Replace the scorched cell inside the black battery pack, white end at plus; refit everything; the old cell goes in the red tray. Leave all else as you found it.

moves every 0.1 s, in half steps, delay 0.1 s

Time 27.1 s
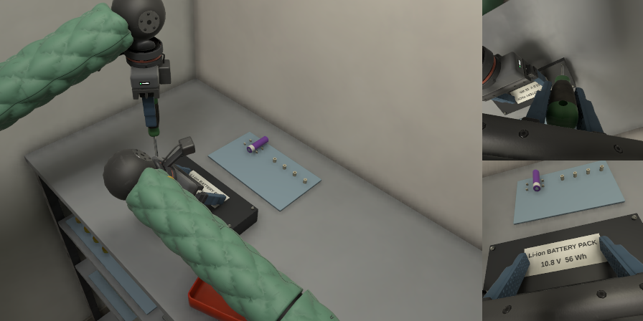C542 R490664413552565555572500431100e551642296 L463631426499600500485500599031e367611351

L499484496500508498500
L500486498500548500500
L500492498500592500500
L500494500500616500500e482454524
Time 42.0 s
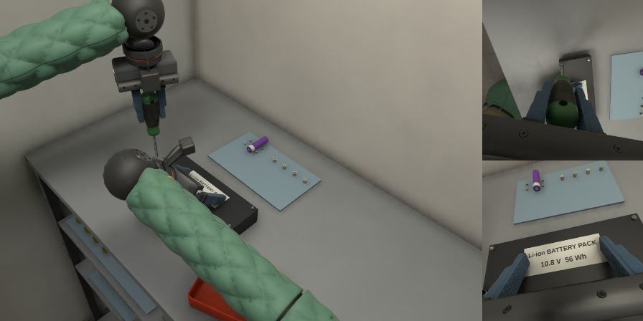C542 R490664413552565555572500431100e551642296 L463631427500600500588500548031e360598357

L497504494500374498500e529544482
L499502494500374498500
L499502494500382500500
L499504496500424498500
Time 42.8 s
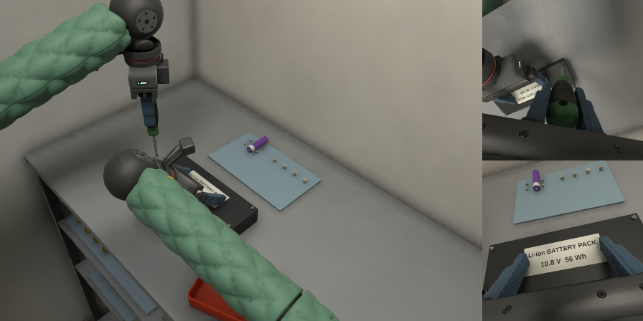C542 R490664413552565555572500431100e551642296 L462631426500600500486500599031e367611351

L500486498500506500500
L500486498500546500500e495470517
L500492500500590500500e484456523
L498494502500614500500e484454523
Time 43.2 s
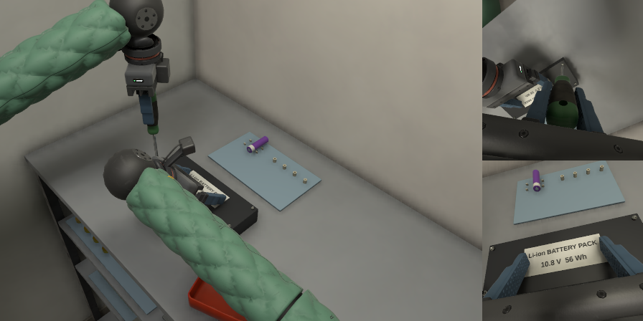C542 R490664413552565555572500431100e551642296 L462630426500600500507500600031e366609352

L500496500500620500500
L500496500500620500500
L504498499498618500500e493458518
L502496502498618500500
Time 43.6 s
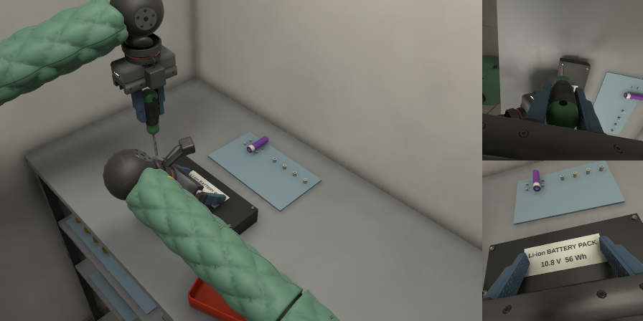C542 R490664413552565555572500431100e551642296 L462629427500600500580500560031e361601356

L502496500500620500500
L504498497500622500500
L504498497500620500500e501464514
L504498497500620500500
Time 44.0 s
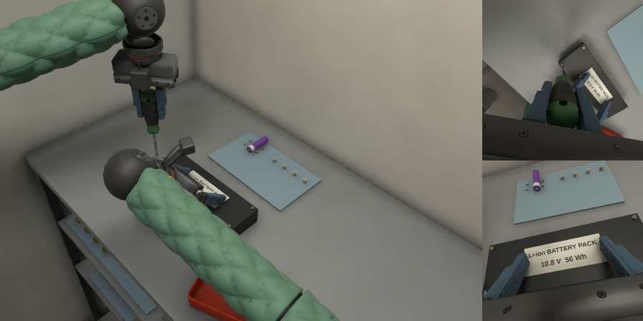C542 R490664413552565555572500431100e551642296 L463630427500600500598500479031e358593359

L502496498500618500500
L503498495500618500500
L503496495500620500500e504470511
L501496494500620500500
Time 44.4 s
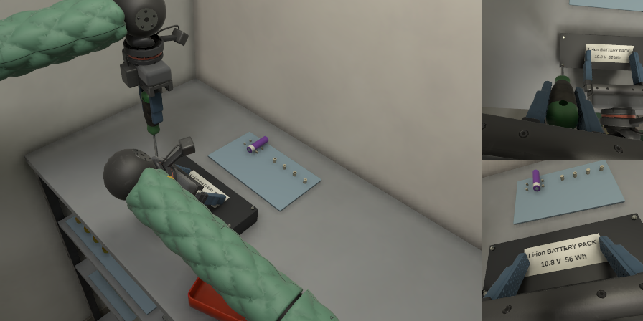C542 R490664413552565555572500431100e551642296 L463630427500600500550500413031e356587361

L501496494500622500500
L501498494500618500500
L499498496500616500500e508476509
L497496496500616500500
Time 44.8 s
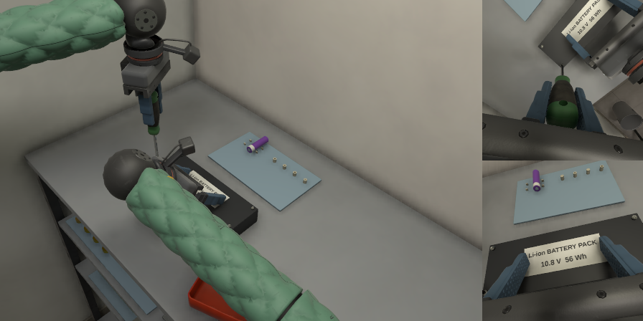C542 R490664413552565555572500431100e551642296 L464630426500600500467500406031e354581362

L497496496500616500500
L499500494500614500500
L499502496500608500500
L499506496500592500500e511488506
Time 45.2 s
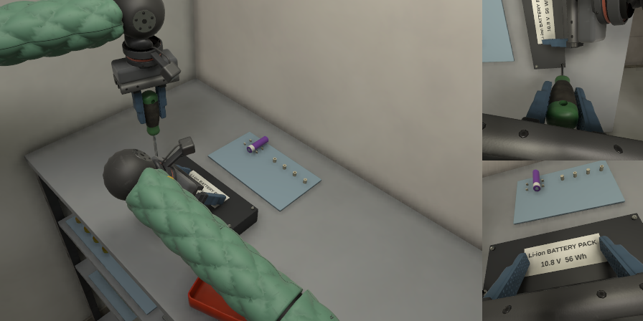C542 R490664413552565555572500431100e551642296 L463630426500600500409500459031e353577363

L500506498500528500500
L502504498502446500500
L504504499500396500500
L504504499500380500500e520524498
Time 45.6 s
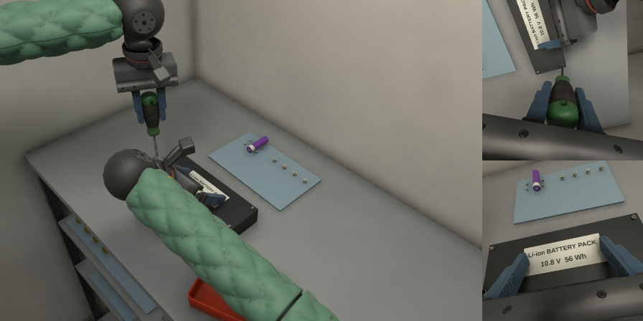C542 R490664413552565555572500431100e551642296 L463631425500600500408500460031e352575364

L502504500500382500500
L502504500500380500500
L500504502500380500500
L500504502500378500500
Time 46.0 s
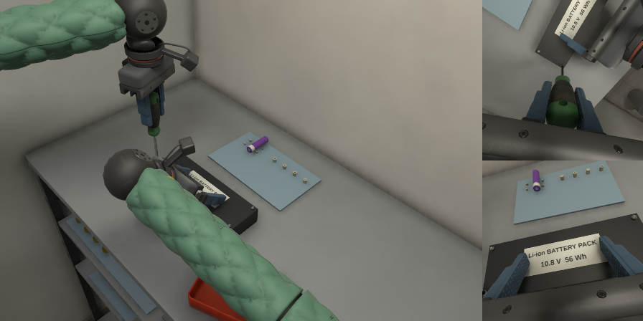C542 R490664413552565555572500431100e551642296 L464631426500600500467500406031e354579363

L498504500502380498500
L498504500502378500500e517530493
L498504500500378500500
L498504500500378500500
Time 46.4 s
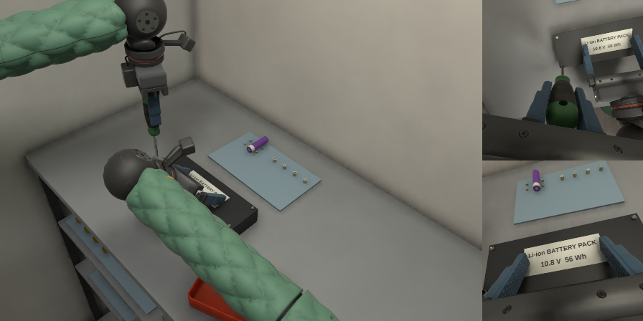C542 R490664413552565555572500431100e551642296 L464631427500600500548500412031e355585361

L496504501500382500500
L496504499500382498500e517532491
L496504499500378498500
L495504497500380500500
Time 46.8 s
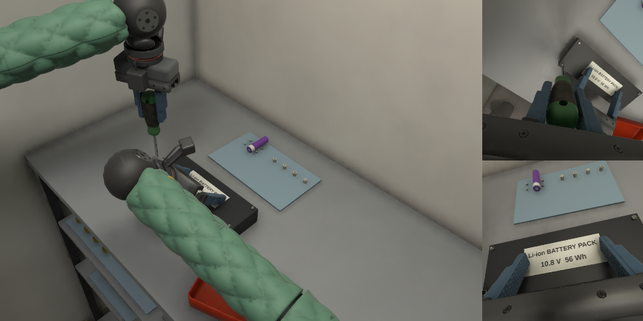C542 R490664413552565555572500431100e551642296 L463631427500600500597500476031e357591359

L495504497500378500500
L497502496500378500500e524538487
L497502494500376500500
L497502494500376500500
